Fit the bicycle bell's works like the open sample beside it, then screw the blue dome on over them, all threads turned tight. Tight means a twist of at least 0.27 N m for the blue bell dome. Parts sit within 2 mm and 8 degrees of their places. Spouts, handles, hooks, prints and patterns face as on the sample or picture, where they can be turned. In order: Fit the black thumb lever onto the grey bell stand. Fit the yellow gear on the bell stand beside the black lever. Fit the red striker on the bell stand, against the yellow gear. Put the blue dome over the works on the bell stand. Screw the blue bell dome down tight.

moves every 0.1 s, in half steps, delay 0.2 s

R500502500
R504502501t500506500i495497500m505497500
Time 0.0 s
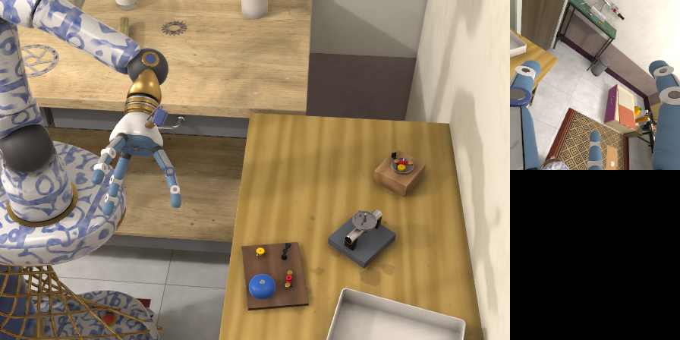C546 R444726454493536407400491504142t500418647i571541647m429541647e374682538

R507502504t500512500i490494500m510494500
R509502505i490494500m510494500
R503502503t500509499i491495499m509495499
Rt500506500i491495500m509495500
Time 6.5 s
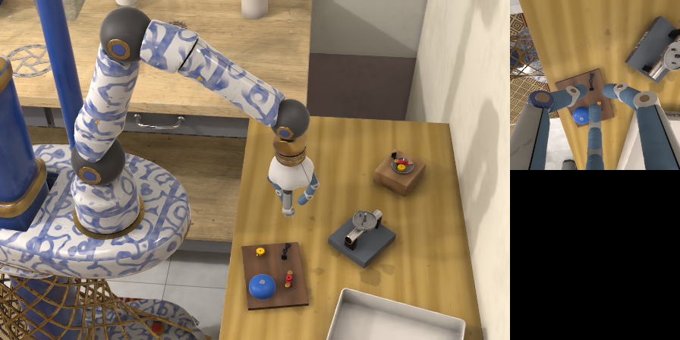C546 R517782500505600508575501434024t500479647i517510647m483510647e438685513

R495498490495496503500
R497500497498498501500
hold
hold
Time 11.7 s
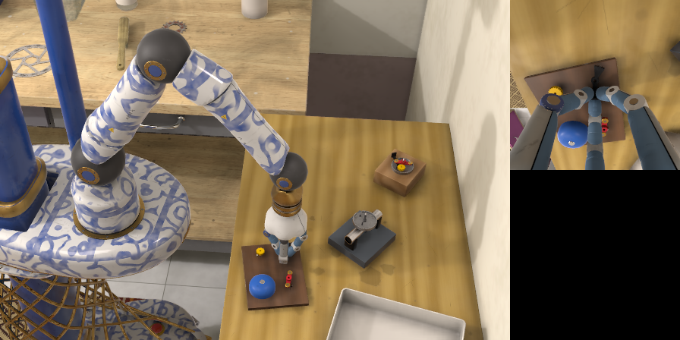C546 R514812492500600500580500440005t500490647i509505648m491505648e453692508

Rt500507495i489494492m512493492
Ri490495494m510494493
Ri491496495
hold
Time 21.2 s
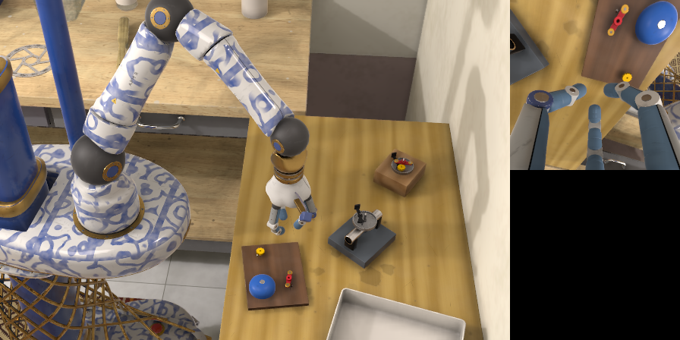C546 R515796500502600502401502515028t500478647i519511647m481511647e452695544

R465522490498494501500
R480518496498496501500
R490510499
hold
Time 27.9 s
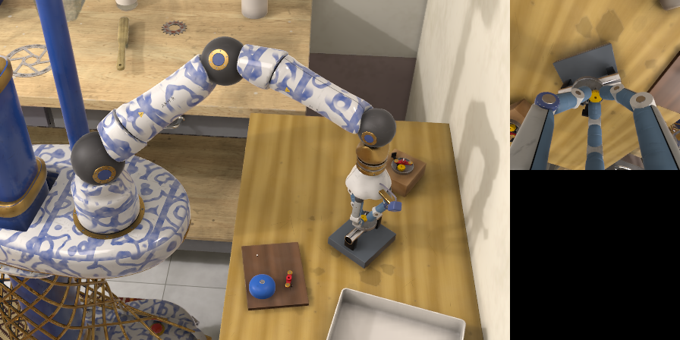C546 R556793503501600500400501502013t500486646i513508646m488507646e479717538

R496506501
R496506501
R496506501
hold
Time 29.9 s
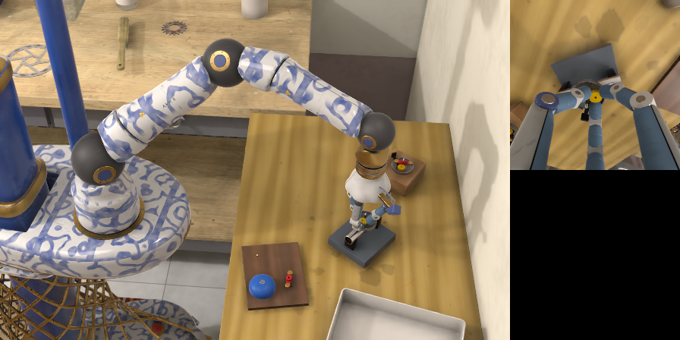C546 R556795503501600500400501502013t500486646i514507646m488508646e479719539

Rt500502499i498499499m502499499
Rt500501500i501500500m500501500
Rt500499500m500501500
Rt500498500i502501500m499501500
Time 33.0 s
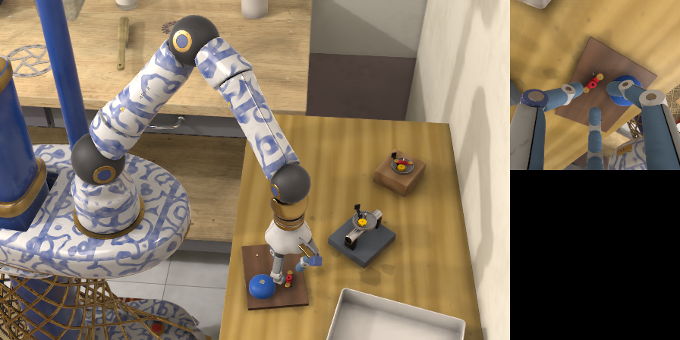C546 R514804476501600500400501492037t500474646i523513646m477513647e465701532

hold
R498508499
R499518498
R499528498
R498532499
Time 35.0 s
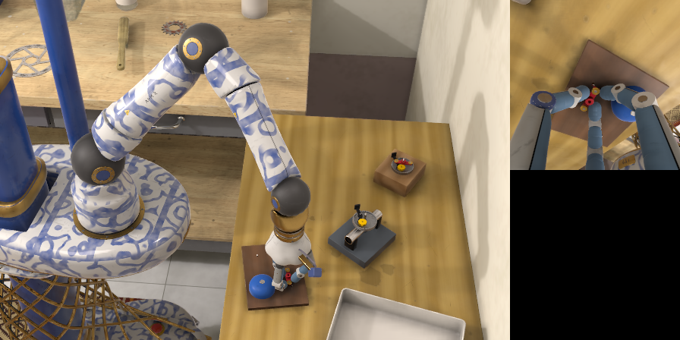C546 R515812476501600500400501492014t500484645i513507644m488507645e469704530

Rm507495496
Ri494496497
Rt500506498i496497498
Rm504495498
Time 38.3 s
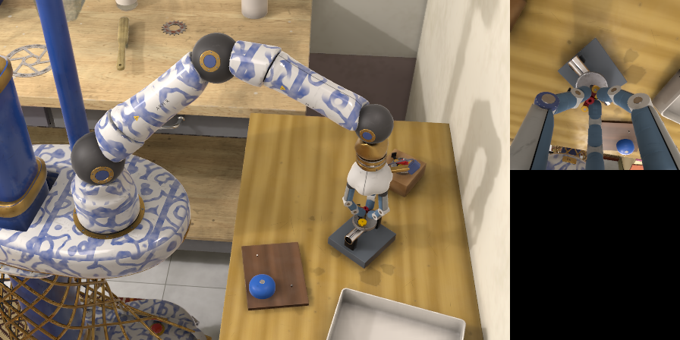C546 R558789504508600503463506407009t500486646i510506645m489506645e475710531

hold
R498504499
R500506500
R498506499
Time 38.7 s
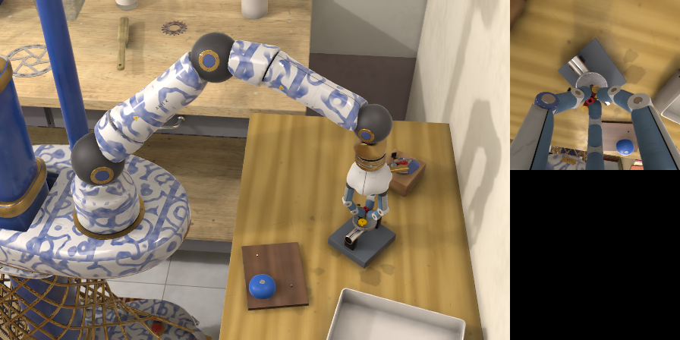C546 R558789504508600503463506407009t500486646i510506645m489506645e475710532

R496508501
R496510501
R498510501
R498510499
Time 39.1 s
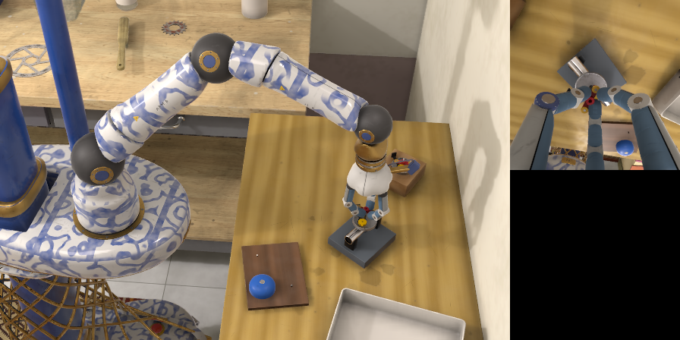C546 R558790504508600503463506407009t500486646i510506645m490506645e475710531

hold
hold
hold
R496506501
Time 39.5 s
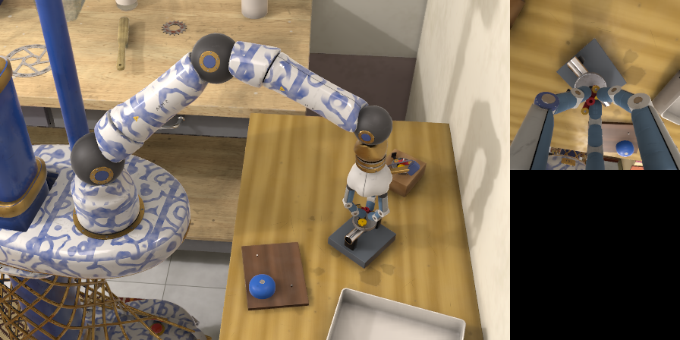C546 R558790503508600503463506407009t500486646i510506645m490506645e475711531

R498500501
R498496501
R496494501
R496492501
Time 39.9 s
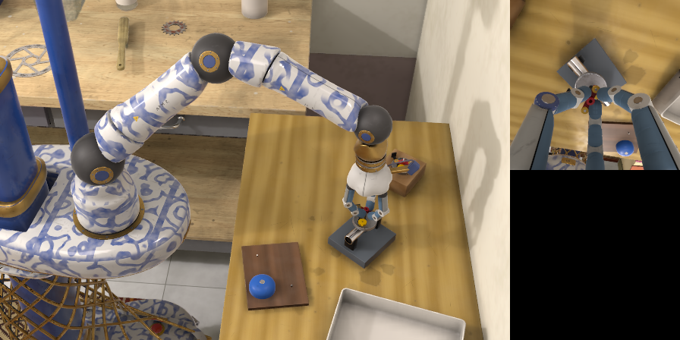C546 R558790504508600503463506407009t500486646i510506645m490506645e475711531

hold
R498496501
hold
hold
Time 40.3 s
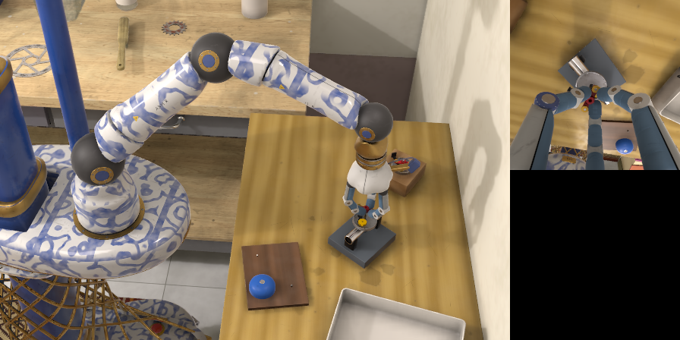C546 R558788504508600503463506407009t500486646i510506645m489506645e475710531

hold
R496504501496500501500
R494506500492498500500
R496506501492498498500
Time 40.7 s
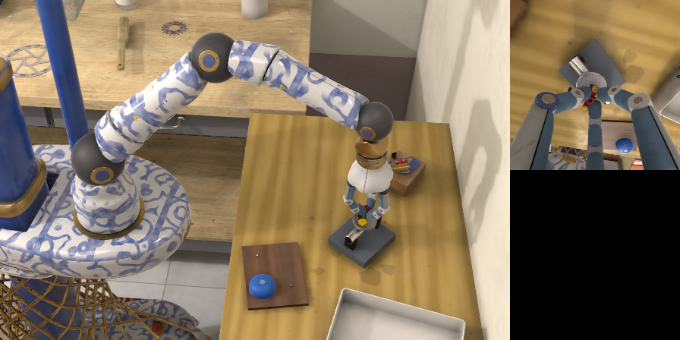C546 R558788504508600503463506407009t500486646i510506645m489506645e475710531

R496504501492498498500
hold
hold
hold
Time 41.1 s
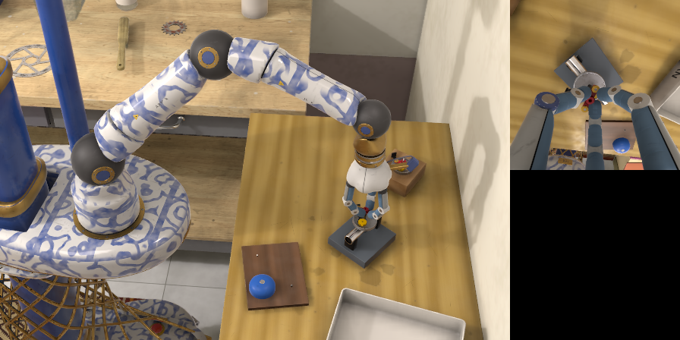C546 R558789503509600498465501406009t500486646i510506645m489506645e474710534

hold
hold
R498504501
R499506502
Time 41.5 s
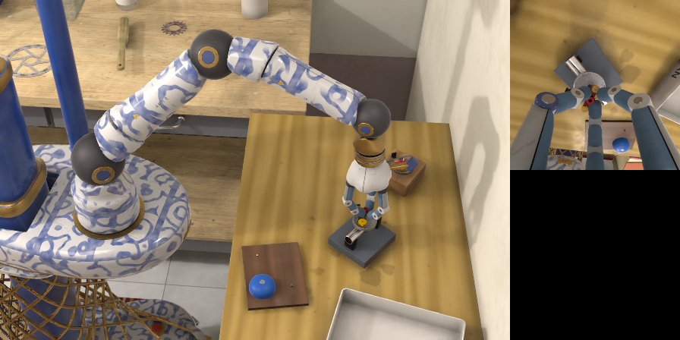C546 R558789504509600497465500406009t500486646i510506645m489506645e474710534

R498506501
R495508503
R497510503
R498510501
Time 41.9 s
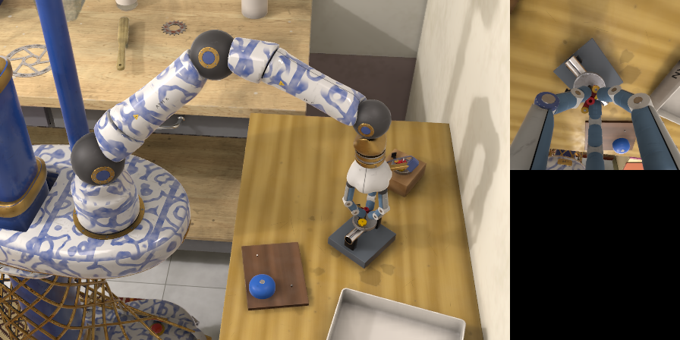C546 R558790504509600497465500406009t500486646i510506645m490506645e474710534

R498510501
hold
hold
R497504503
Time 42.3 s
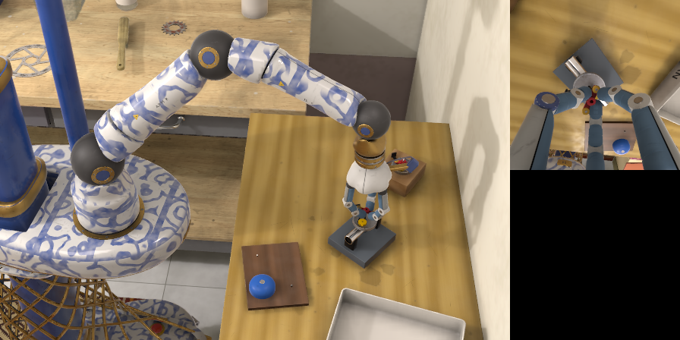C546 R558790504509600497465500406009t500486646i510506645m491507645e474710534

R497500503
R498496501i501497499m501493498
R498492501
R496492501
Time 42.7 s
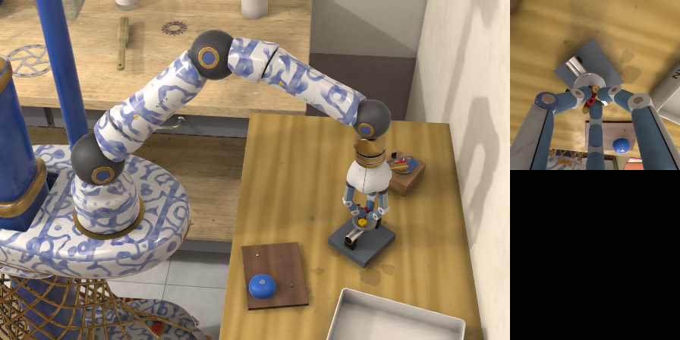C546 R558790504509600497465500406009t500486646i510506645m490507645e474710534

R496494501
hold
hold
hold
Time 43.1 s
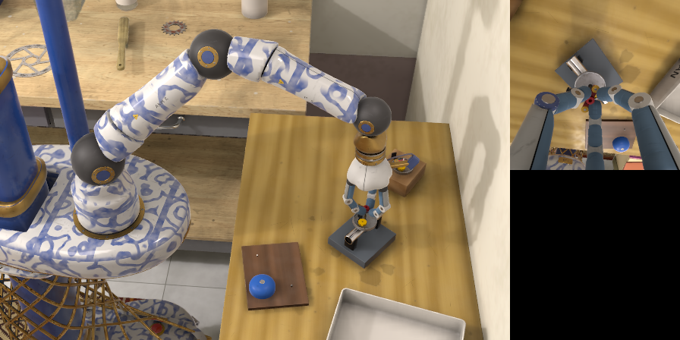C546 R558788504509600497465500406010t500486646i510505644m489506645e474710534

R496504501498502499500
R496506499
R496506499
hold
Rt500507496i500499500m503494497
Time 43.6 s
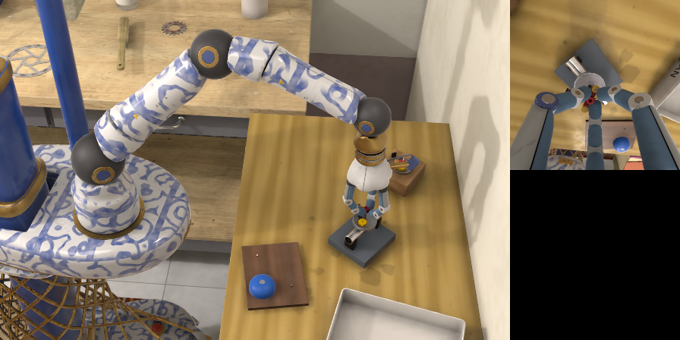C546 R558789504509600496464499407010t500486646i510505644m489506645e474710534

hold
hold
R498502501
R499504504
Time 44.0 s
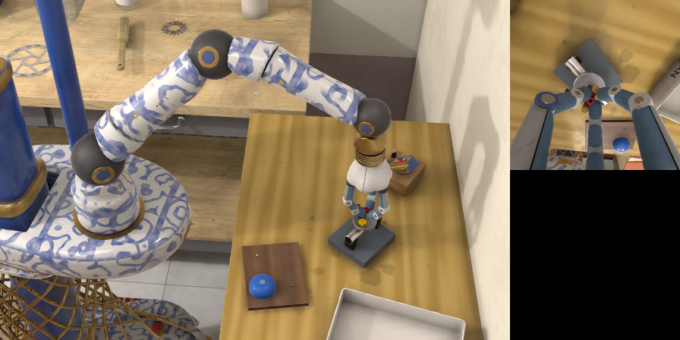C546 R558789504509600496464500407010t500486646i510506645m489506645e474710534

R497506503
R496506501
R496506501
R496508501
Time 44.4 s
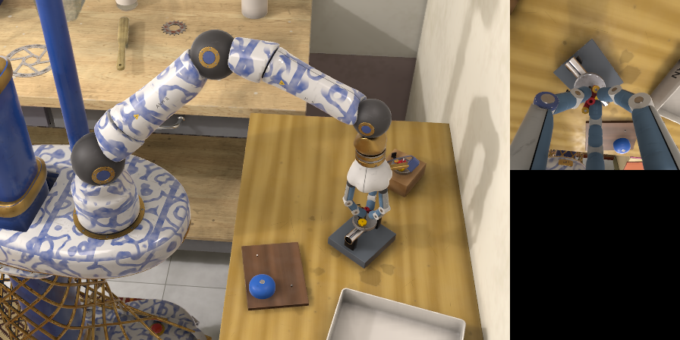C546 R558790504509600496464499407009t500486646i510506645m490507645e474710534

hold
hold
hold
R496502501
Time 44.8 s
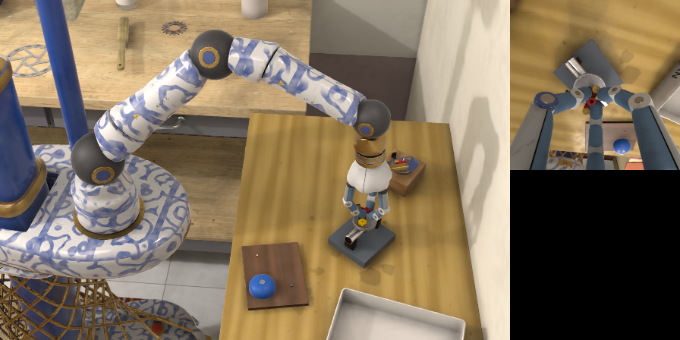C546 R558790504509600496464500407009t500486645i510506645m491507644e474710534

R496498501
R496494501
R496490501
R498490501
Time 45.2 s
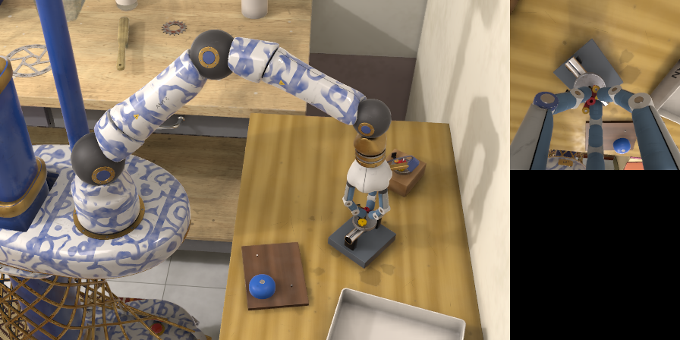C546 R558790504509600496464500407009t500486645i510506645m490507645e474710534

R498494501
hold
hold
hold
R496500501495500494500
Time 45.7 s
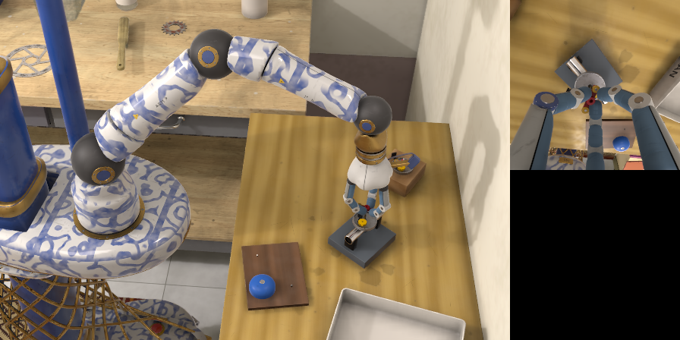C546 R558788504509600496464499407009t500486645i510506645m490507645e474710534

R495502503493500488500
R493502502492502485500
R494502500491502487500
R496502501494500492500
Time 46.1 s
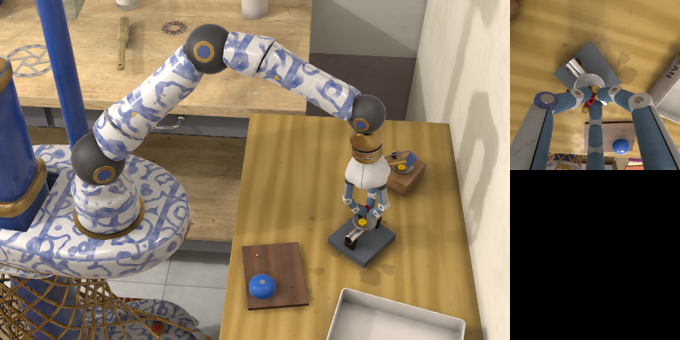C546 R558788504514599493464499407009t500486645i510506645m490507645e472708536

hold
hold
hold
hold
R498502501
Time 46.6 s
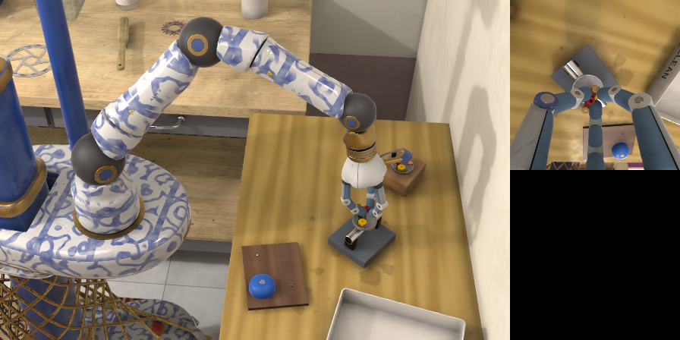C546 R558788504519598490463497407009t500486645i510506645m490507645e469706538

R499506502
R498508501
R496506501
R496504501
R498504501
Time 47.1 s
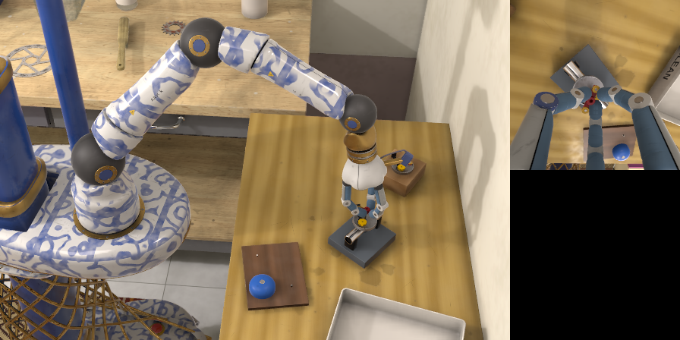C546 R558790504519598489463497407009t500486645i510506645m490507645e469706538

hold
hold
R496500501
hold
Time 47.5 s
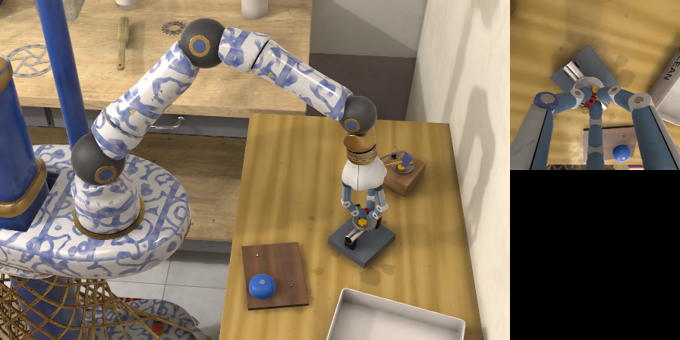C546 R558790504519598489463497407009t500486645i510506645m490507645e469707538

hold
R496506501
R496512501
R496514501
R496512501500498500500
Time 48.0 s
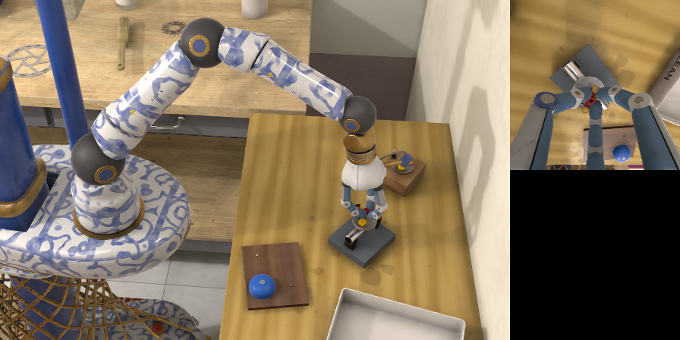C546 R558791504519598489463497407009t500486645i510506645m490507645e469707538

hold
hold
hold
Rt500503499i500499500m501496499
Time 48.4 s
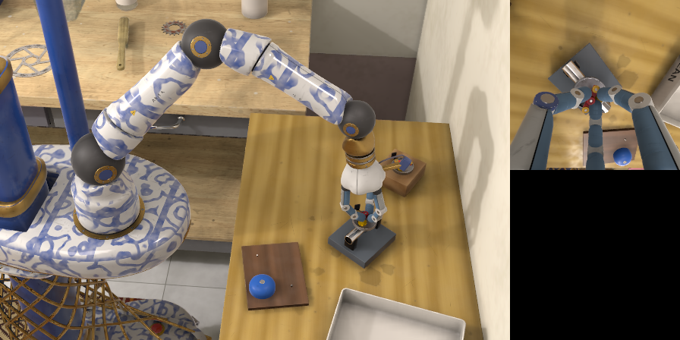C546 R558793504519598490464497407009t500486645i510506645m490507645e470707538

Rt500500499i499500500m501500500
Rt500499500i501501500m499500500
Rt500499500i502501500m498501500
Rt500498500i503501500m497501500
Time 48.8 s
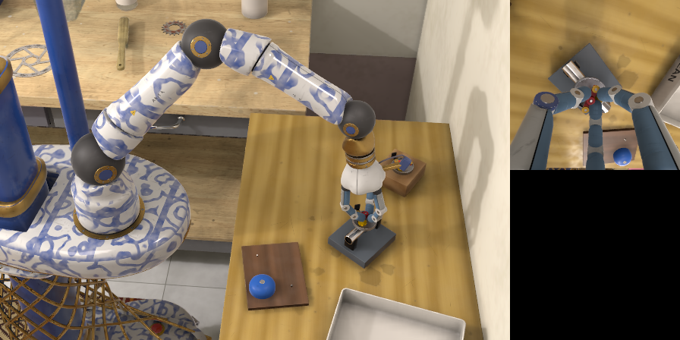C546 R558793504519598490464497407010t500485646i510506645m490507645e470707538

Rt500497500i504502500m497501500
Rt500493500i508504501m492503501
hold
Rt500495501i506503502m494503501
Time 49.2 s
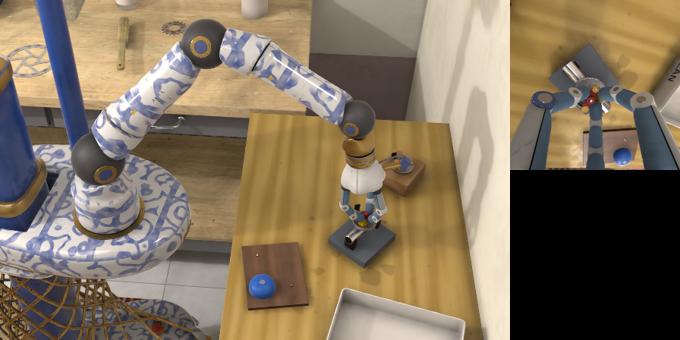C546 R558793504519598490464497407015t500483646i512507645m487509645e470707538

Ri504502501m496502501
hold
Rt500499500
hold
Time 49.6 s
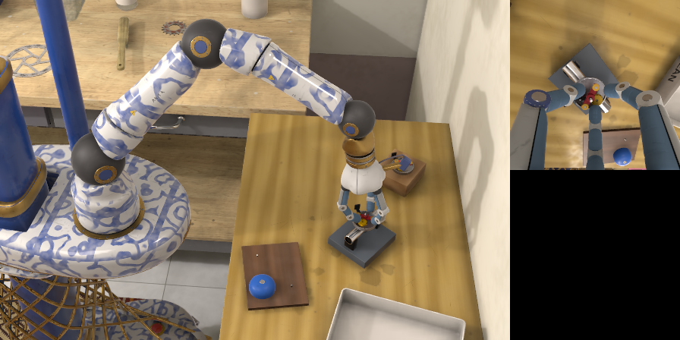C546 R558793504519598490464497407030t500476646i519511646m480512646e470707538

hold
R498490499t500495500i505503500m495503500
R496476499t500489500i510506500m490505500
R483462493500496500500t500484500i514508500m486508500
R468458487498490501500t500486500i513507500m487507500
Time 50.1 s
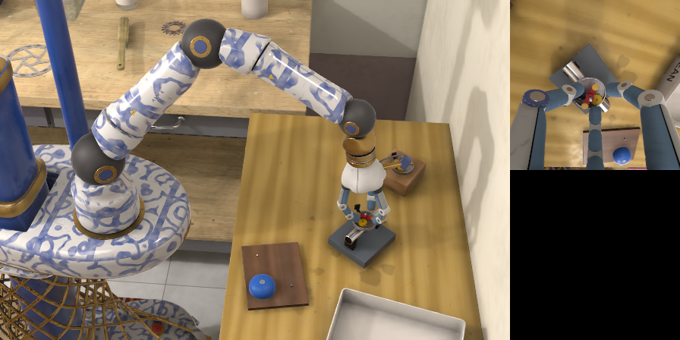C546 R558792504519598490464497407037t500473646i523513646m477513647e470707538

R448474472496474505500
R432494463495458509500
R425506457493440510500
R425512457492422512500
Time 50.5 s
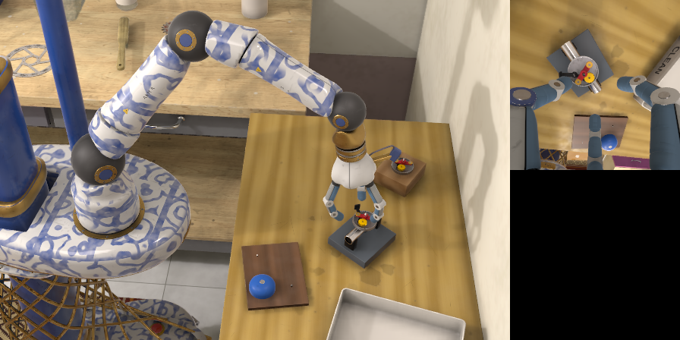C546 R552785501518598490474495404066t500458647i535520646m465520647e464701536

R424516459491412516500
R424518459493408517500
R426520460496406515500
R427520458496406513500e500498465
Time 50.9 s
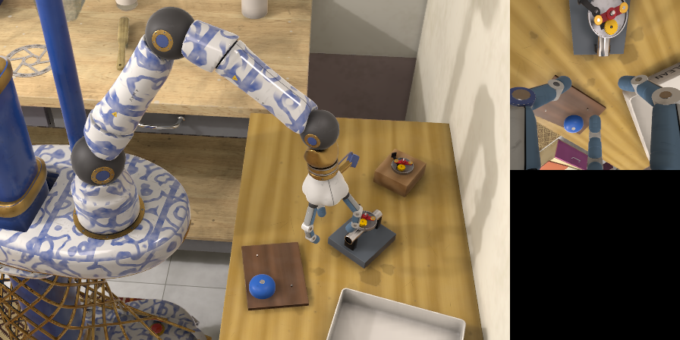C546 R536788491514599493528489405069t500457647i537521646m463521647e455693527

R428522460496406513500
R428524462499406512500
R430528461501408511500
R432530461501410511500
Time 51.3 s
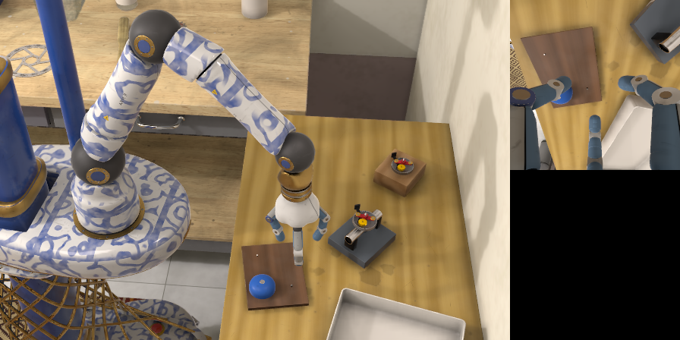C546 R518793482507600497589493455069t500457647i537521646m463521647e449690518

R439532466502420509500
R450532473502436507500
R467526484501456504500
R483520493499474502500
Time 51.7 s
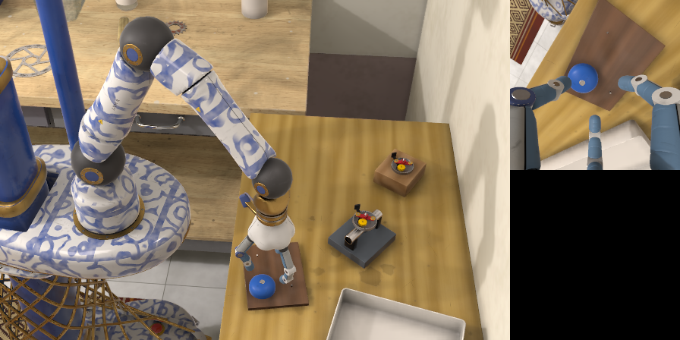C546 R505800474501600501599499516069t500457647i537521646m463521647e446688511

R492512498499488502500
hold
hold
hold
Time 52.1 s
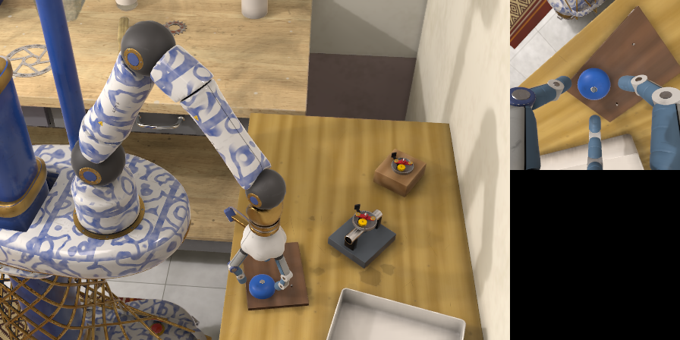C546 R502803472499600501594501533069t500457647i537521646m463521647e447689509

hold
R496508499501500498500
R495518496499500496500
R496528499
R498532501
R498528501
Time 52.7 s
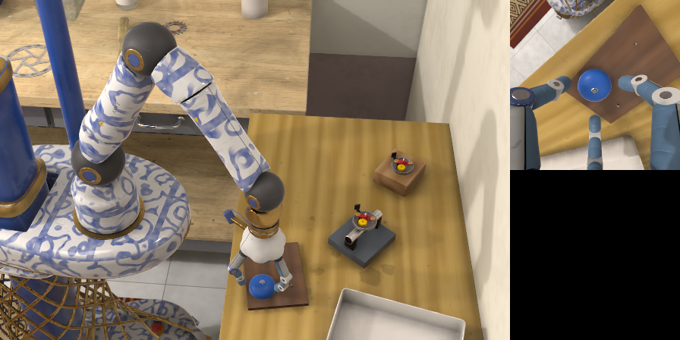C546 R501805472500600500595500533069t500457647i537521646m463521647e447689508

R496520499
hold
R498504501
hold
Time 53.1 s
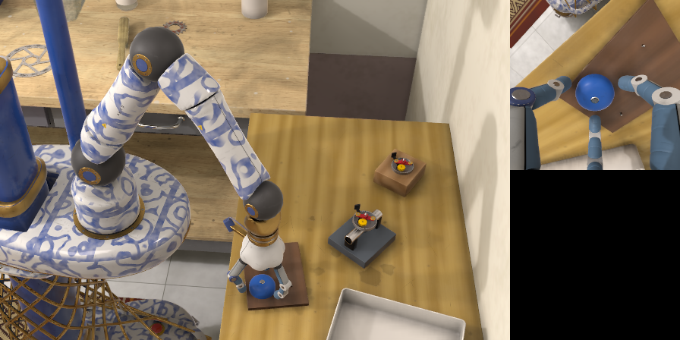C546 R501811471501600500595499533069t500457647i537521646m463521647e451691507

hold
hold
Rt500505500i496498500m504498500
hold
Rt500505500i496498500m504497500
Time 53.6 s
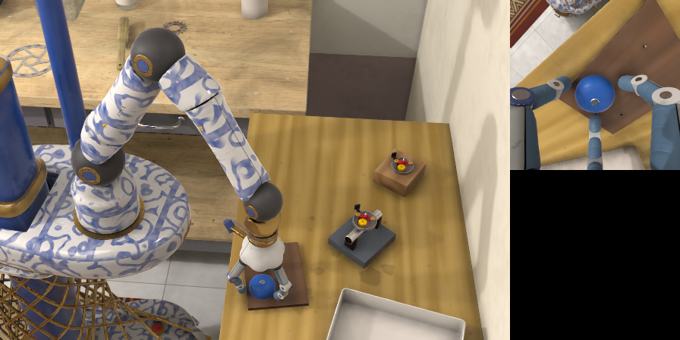C546 R501811472501600500595499533069t500457647i537521646m463521647e451691507

Rt500505500i496498500m505497500
Rt500505500i496498500m505497500
Rt500505500i496498500m505498500
Rt500505500i496498500m505497500
